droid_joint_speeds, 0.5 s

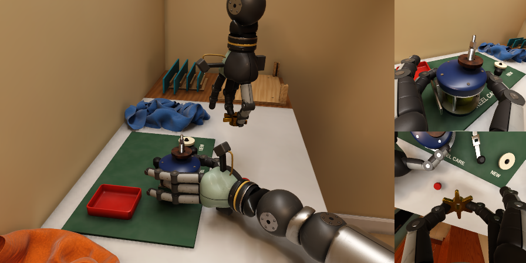R joints 119 55 -129 113 -70 9 -155, 482 -329 151, 1 0 -100, 48 -88 0, 26, tips 0 -27 144, 23 77 146, 0 17 146, -23 77 145. L joints 10 -5 -50 79 14 -5 94, 585 -214 69, 81 -58 -8, -58 -81 0, 80, tips 0 52 145, 23 -77 145, 0 -46 147, -23 -77 145. Torso joints 803. Base. Camera 486 369 447, 10 -89 -44, -99 -13 3

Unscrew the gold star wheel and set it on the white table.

[-0.49, 0.44, 0.09, 0.07, 0.11, -0.46, -0.16, 0.91, 0.000, 0.000, 0.000, 0.000, 0.000, 0.000, 0.000, 0.000, 0.000, 0.000, 0.000, 0.000, 0.00, 0.00, 0.00, -0.01, 0.00, 0.01, 0.01, 0.48, 0.000, 0.000, 0.000, 0.000, 0.000, 0.000, 0.000, 0.000, 0.000, 0.000, 0.000, 0.000, 0.003, 0.000, 0.000, 0.000]
